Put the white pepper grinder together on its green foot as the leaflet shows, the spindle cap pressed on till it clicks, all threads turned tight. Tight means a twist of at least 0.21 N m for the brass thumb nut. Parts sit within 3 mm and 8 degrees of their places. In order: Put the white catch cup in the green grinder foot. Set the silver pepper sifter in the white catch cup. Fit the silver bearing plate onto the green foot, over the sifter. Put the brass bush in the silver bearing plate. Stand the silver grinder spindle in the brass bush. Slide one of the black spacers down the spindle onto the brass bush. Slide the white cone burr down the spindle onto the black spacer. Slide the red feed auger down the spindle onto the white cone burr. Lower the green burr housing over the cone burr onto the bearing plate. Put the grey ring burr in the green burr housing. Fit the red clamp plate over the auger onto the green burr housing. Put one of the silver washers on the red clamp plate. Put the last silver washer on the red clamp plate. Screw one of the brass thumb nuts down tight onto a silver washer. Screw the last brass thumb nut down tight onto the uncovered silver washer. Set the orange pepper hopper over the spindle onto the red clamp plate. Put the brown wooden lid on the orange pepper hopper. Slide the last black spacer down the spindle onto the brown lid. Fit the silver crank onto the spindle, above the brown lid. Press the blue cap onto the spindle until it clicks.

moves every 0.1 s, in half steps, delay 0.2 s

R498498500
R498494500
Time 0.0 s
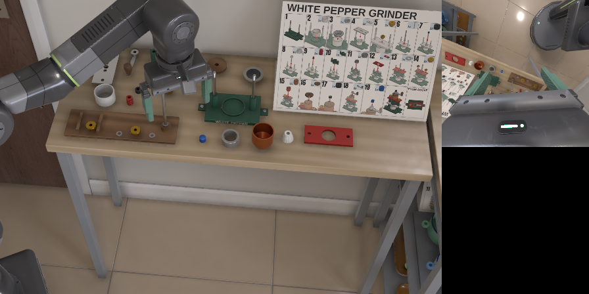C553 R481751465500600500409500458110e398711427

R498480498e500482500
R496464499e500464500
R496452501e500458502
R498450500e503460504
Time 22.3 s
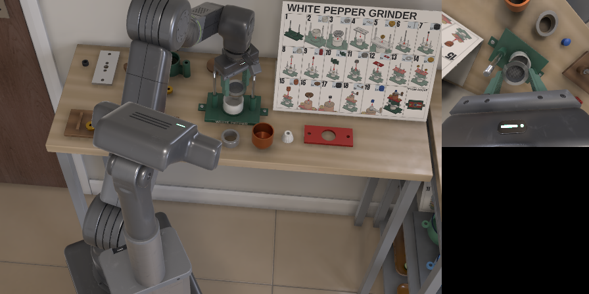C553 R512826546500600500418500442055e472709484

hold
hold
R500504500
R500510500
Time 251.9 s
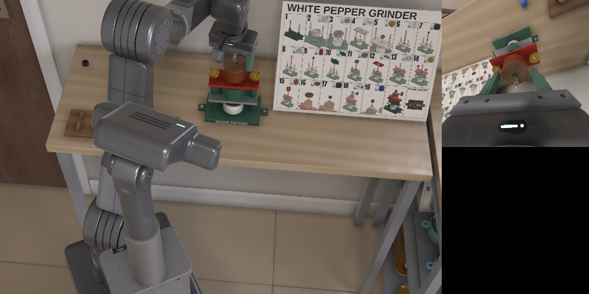C553 R511799543506598517406500534069e465696464

R496438499498496500500
R490430502498496500500
R479438505496496501500
R459466512496494501500
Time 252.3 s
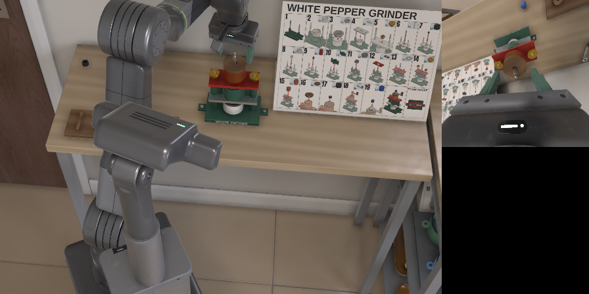C553 R511790543505599516405500533069e464695461

R440496519496494501465
R423522526496496503500
R413540529498494502500
R411546530498494500500
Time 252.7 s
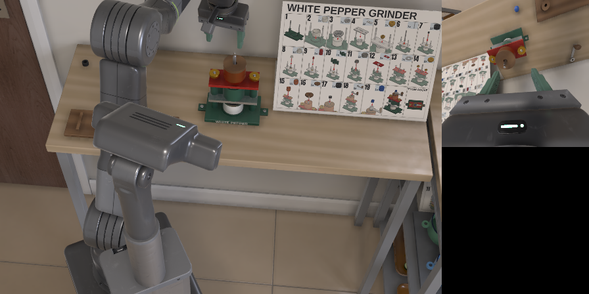C553 R505782545504599514404500529069e461694460

R410546530498494500500
R410546530496494501500
R412546532496496503500
R411546530498496502500
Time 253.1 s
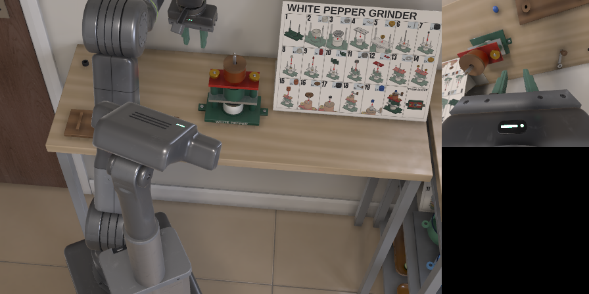C553 R486791552503599512403500525034e455696466

R411544530498494500500
R411544530496494501500
R411546530496494503500
R413546529498494502500
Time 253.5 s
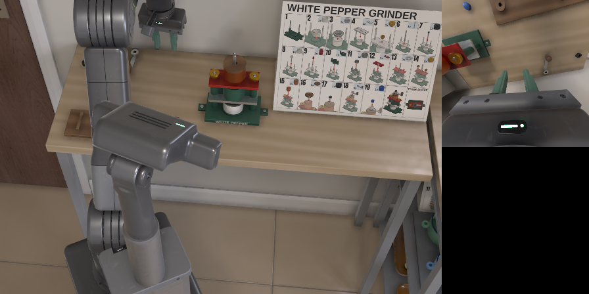C553 R466801560502600509402500522034e448701475

R413544529498494502500
R411544530498494500500
R412546532498496500500
R411546530496496503500
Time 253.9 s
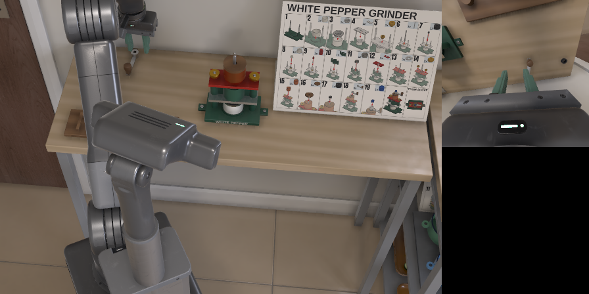C553 R444813569501600506401500517034e440708485

R413546529496494503500
R413544529498494500500
R413544529498494500500
R421544528498496500500
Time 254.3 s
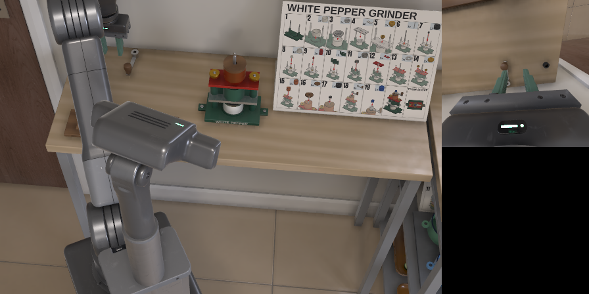C553 R425824576500600503401500513034e430718495

R433542524498496500500
R450534516498496502500
R469524509
R486512504
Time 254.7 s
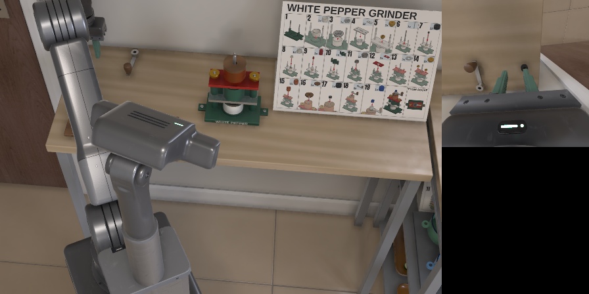C553 R409833582501600501400501510034e420729503

hold
hold
hold
hold
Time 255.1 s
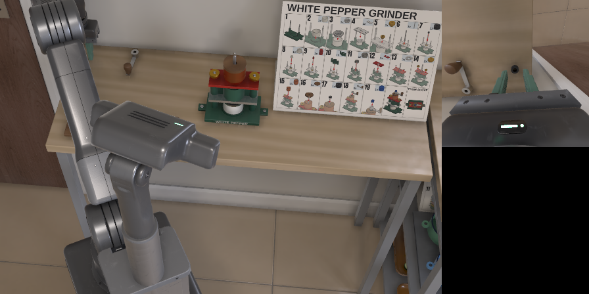C553 R403838585500600500400500508034e417733505

hold
hold
R502498500
hold
R502498498
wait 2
R500504498
R500510498
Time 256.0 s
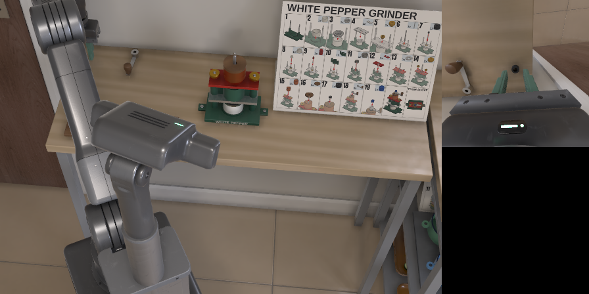C553 R403837585500600500400500509034e417733505

R501520496
R501526496
R500522498
R500514498
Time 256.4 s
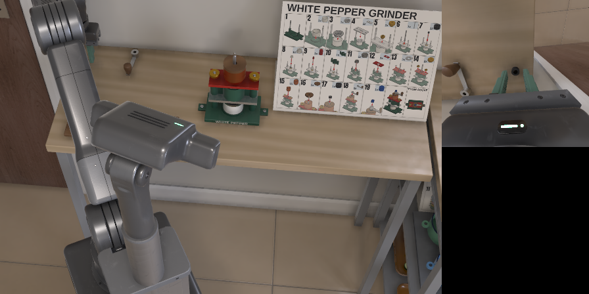C553 R403841585500600500400500509034e417734506

R500506498
hold
hold
R502498498500498500467
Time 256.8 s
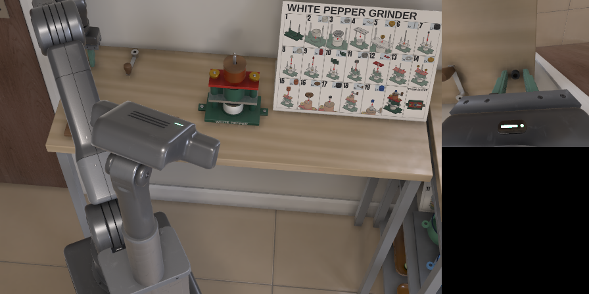C553 R403844585500600500400500509034e417736507

hold
hold
R500498500
hold
hold
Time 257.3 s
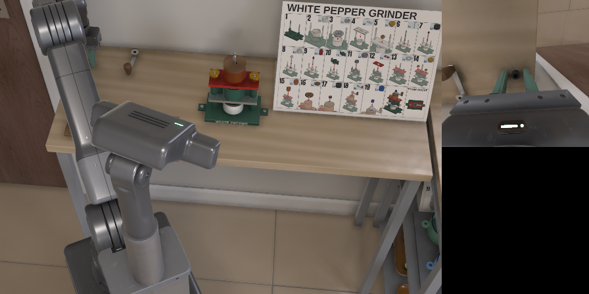C553 R403844584500600500400500508034e417736507

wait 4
R502490498
R503480495
R517468491
R532456487
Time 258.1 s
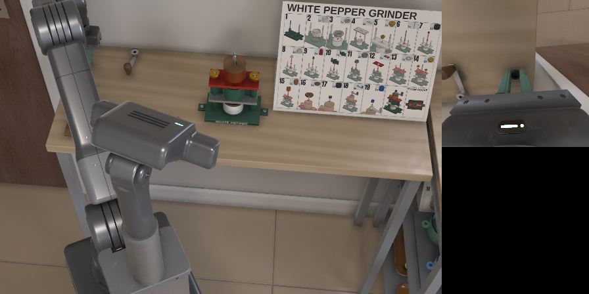C553 R403843585500600500400500508018e417736507

R552448480
R568448471
R582450467
R586450467
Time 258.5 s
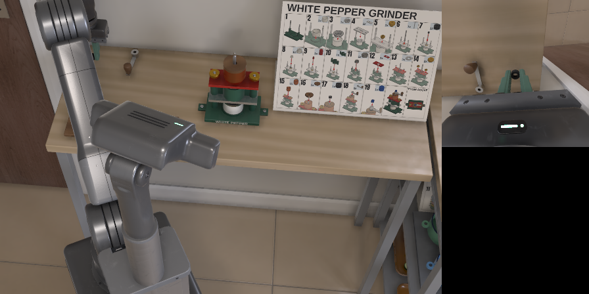C553 R410835582500600500400500508018e421728503

R588452466
R588452466
R588452466
R588452466
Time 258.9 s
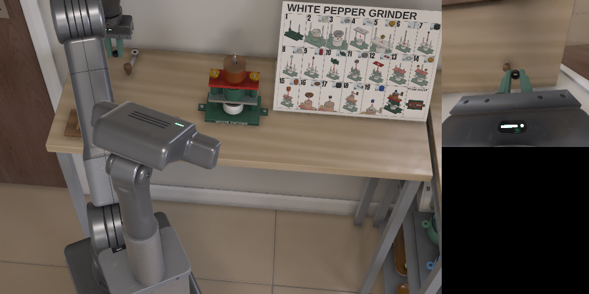C553 R431823574499600500400499508018e432717495

R588454464
R588454464
R588452466
R588452466
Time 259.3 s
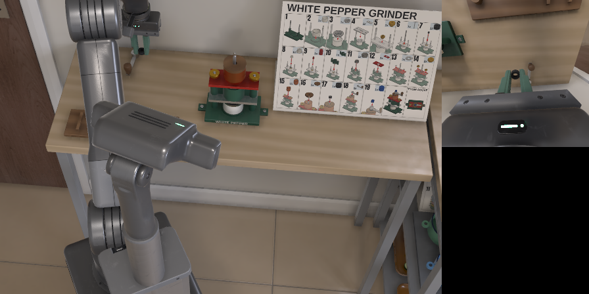C553 R451812566499600500400499508018e442708487

R588452464
R588452466
R588452466
R586452465
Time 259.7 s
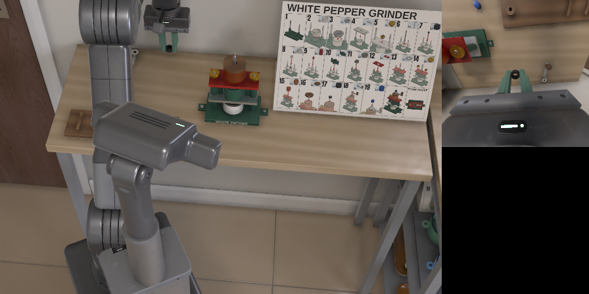C553 R471802558499600500400499508018e451702478

R586452465500502498500
R586454465
R586454467
R584458467
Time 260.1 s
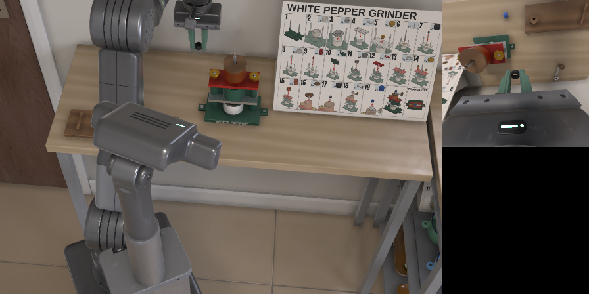C553 R488793552500600500400500508018e458699471

R572470471
R555486475
R534502485
R517512491
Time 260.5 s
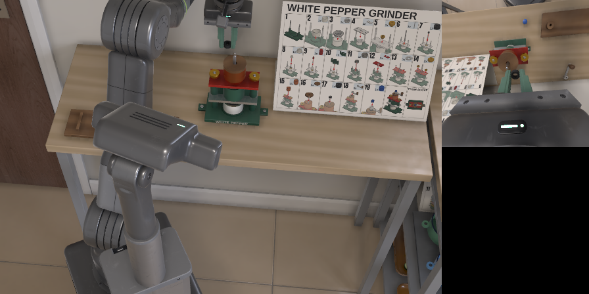C553 R508784544500600500400500508018e464697467

R505510495
R500502498500500500500
hold
hold
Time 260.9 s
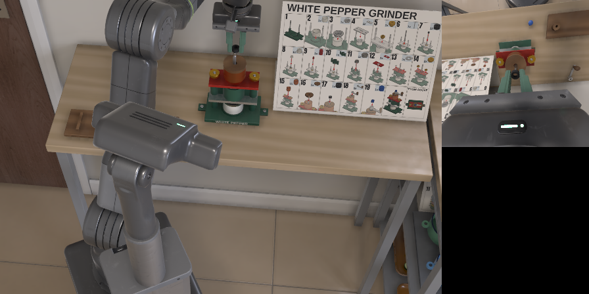C553 R511786543500600500400500508018e466698467

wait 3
R497500496
hold
R498498498
hold
hold
R499504496
R499512496
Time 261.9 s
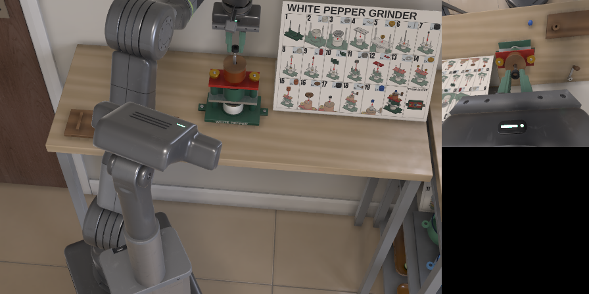C553 R511786543500600500400500508018e466698467

R500518498
R498522498
R498528498
R500532498
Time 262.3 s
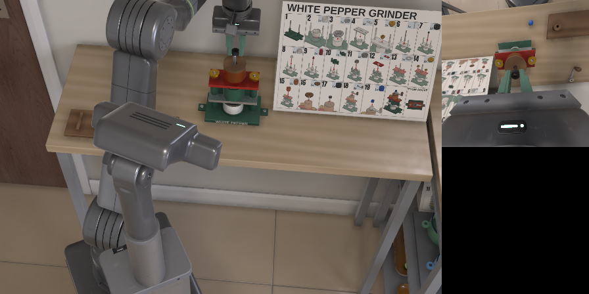C553 R511789543500600500400500508018e466698468

R500530498
R497522496
R497510496
hold
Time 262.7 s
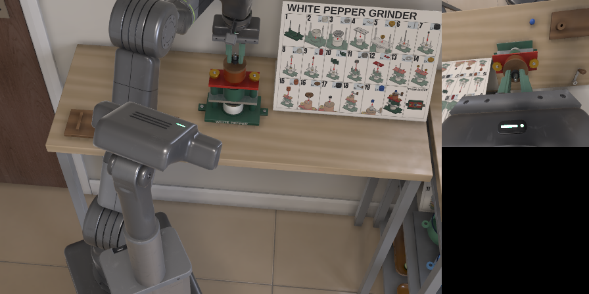C553 R511796543500600500400500508018e467699470

R500500498
hold
R500500498500500500510
hold
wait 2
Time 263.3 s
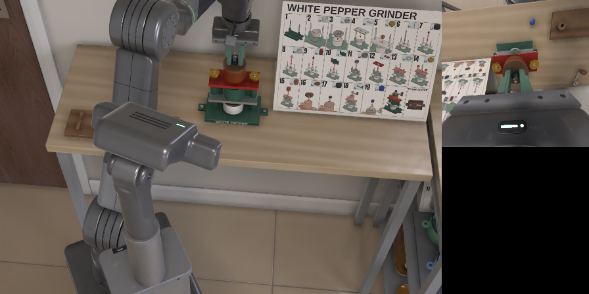C553 R511797542500600500400500508018e467700470

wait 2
R498490498
R498478498502498500500
R500456498502496500500
R498438498504492499500
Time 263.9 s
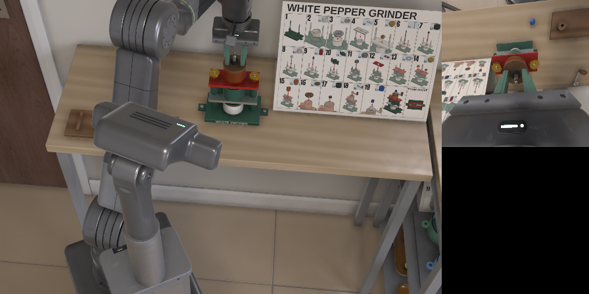C553 R511797543500600500400500508028e467700470

R493432505506490499500
R483440511506488501500
R467468521506486501500
R452500532508484501508
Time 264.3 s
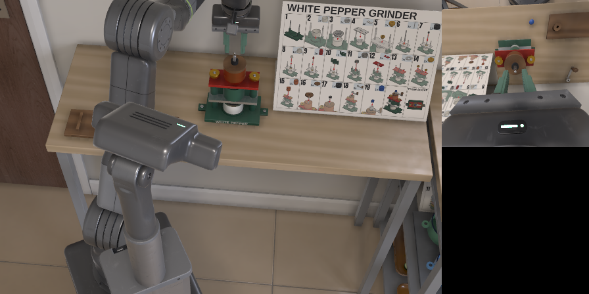C553 R510785543500600503400500503028e466697466

R437530540508484501500
R430548545508486501500
R426556548508486501500
R426556548508486501500
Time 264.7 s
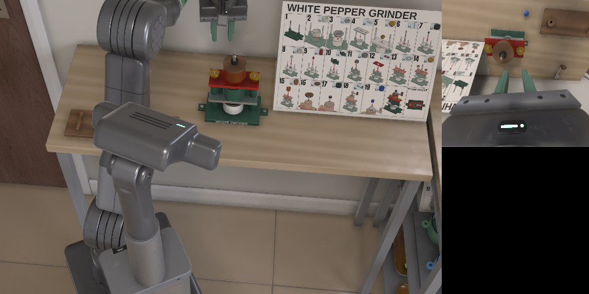C553 R503782549499600508400500493028e462697466

R426556548508486501500
R426556548509484503500
R426556546509484503500
R426556546509486503500
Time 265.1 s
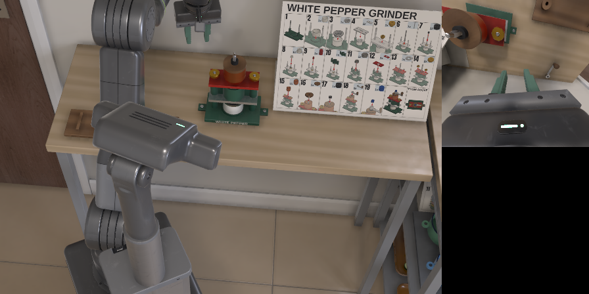C553 R485797562497599513402500480036e458700474

R426554546509486503500
R426554548509486503500
R426556548509486503500
R426556548509484505500
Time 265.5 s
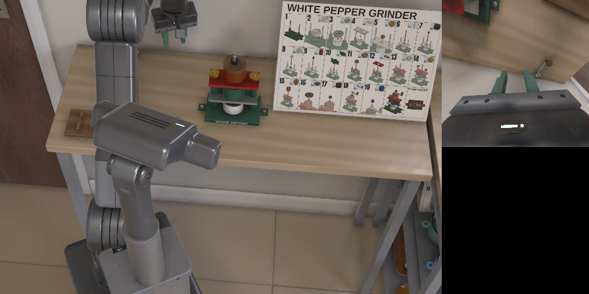C553 R469810573494598519405500469036e453706484

R426554546509484505500
R428554545509486503500
R433552541507488503500
R443548535507488503500
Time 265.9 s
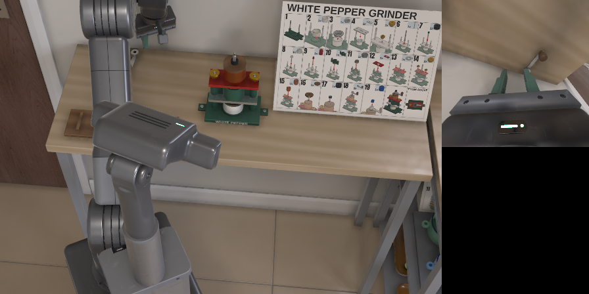C553 R452823585489597523409500458036e446714494

R460538526507490503500
R474526514
R487512506502498502500
hold
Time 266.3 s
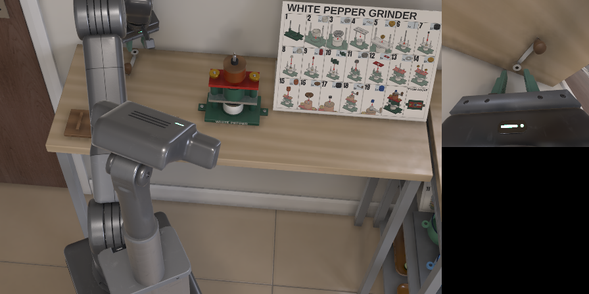C553 R440834593485595526413500450036e441723503

hold
hold
hold
hold
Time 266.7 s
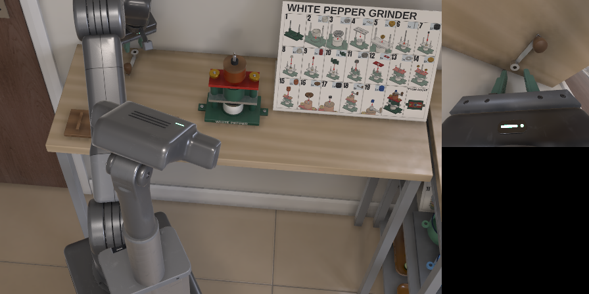C553 R438836594484595527414500449036e440724504

R500504498
R500510498
R500520498
R501526496
R501522496
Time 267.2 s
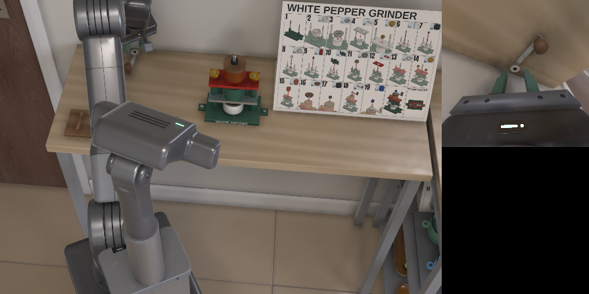C553 R439837594484595527414500450036e440725504

R500514498
hold
hold
R500498498500500500464
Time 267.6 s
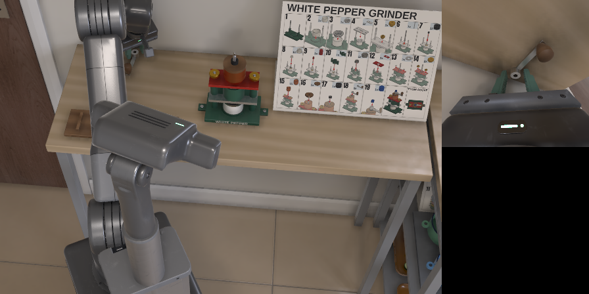C553 R439842594484595527414500450036e440727506

hold
hold
hold
hold
hold
